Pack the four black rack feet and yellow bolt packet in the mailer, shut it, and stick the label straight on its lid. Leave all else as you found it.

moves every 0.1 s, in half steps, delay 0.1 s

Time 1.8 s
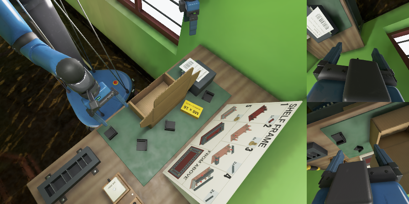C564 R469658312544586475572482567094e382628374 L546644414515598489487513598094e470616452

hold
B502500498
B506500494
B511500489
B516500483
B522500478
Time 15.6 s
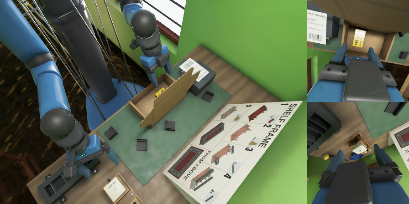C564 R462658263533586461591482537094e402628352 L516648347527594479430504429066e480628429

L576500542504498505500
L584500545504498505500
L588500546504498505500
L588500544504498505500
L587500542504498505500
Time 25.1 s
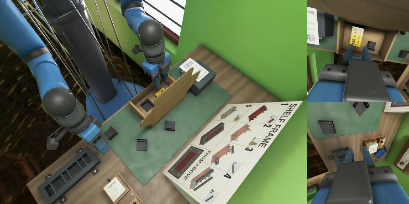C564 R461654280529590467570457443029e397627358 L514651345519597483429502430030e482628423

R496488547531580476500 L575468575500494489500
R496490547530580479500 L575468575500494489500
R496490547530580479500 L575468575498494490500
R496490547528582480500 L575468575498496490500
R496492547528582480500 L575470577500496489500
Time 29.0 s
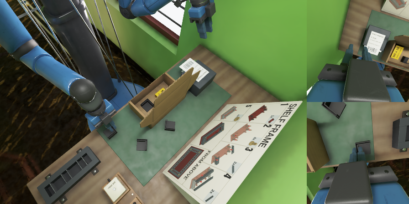C564 R462673304522595478429500429006e385625364 L558631389538591482438511422030e479628426

R494440507
R493452505
R497474503
R500492500
hold
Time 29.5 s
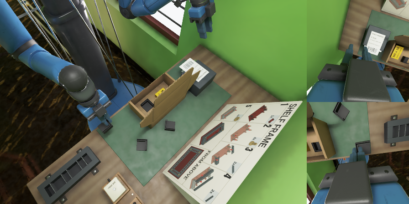C564 R461660306522595478429500429006e385625364 L558631389538591482438511422030e479628426

R500500500
R501494502
R507470506
R518448512
R545458529
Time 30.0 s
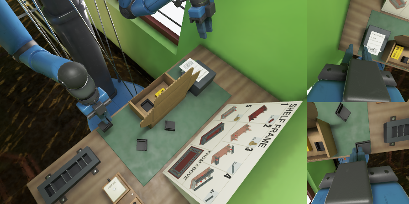C564 R462656306522595478429500429006e386625363 L558631389538591482438511422030e479628426

R568478548
R579496554501502502500
R581506555
R583510554502502499500
R584512550
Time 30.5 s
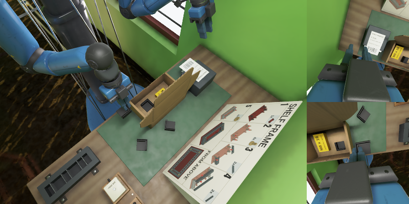C564 R484653321521595478428499431006e400628352 L558631389538591482438511422030e479628426

R587516537
R590524523
R584540508
R572556500
R546566496501500497500
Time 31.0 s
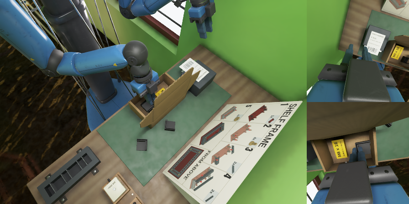C564 R505661327520595478428499431006e415627349 L559631389538591482438511422030e479628426

R524566496
R507552497
R501536497
R499530498
R500526500
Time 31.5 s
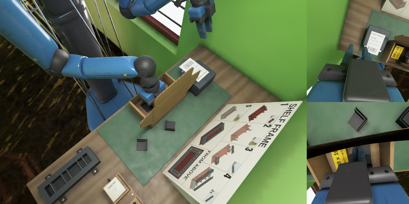C564 R510675326521595478428500431006e419626349 L558631389538591482438511422030e479628426

R500516500
hold
hold
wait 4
R498498501
hold
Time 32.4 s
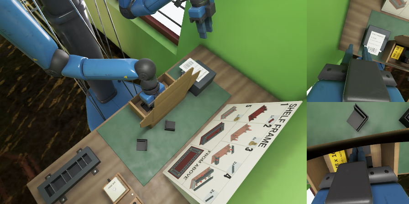C564 R510678326521595478428501431006e418626349 L558631389538591482438511422030e479628426

hold
R500500500
R500500500500500500524
hold
hold
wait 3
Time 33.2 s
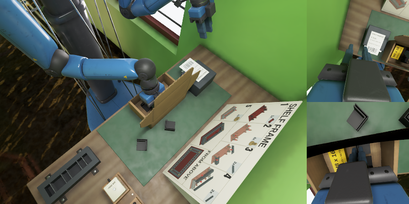C564 R510678326521595478428501431023e418626349 L558631389538591482438511422030e479628426

hold
hold
R500496500
R497472499500498500500
R493444499498494501500
R477422492499482503500
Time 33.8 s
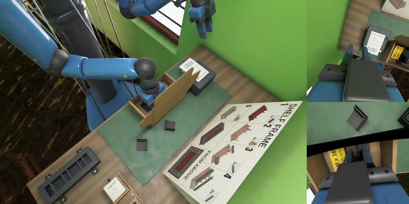C564 R509673326522595478429500430030e418627349 L558631389538591482438511422030e479628426

R456416484498466505500
R433436469495444509500
R418462454494426511500
R422480442493418509500
R434492434492414508500
